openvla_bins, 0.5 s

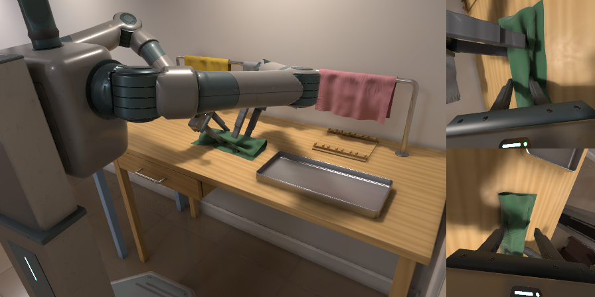R 69 -50 1257, -35 91 21, -56 -3 -83, 77. L 1 -55 1316, 53 50 68, -44 85 -28, 42. Base. Camera 1419, -8 -87 -48

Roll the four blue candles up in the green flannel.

111 131 139 114 123 137 152 128 124 126 171 141 97 83 128 128 128
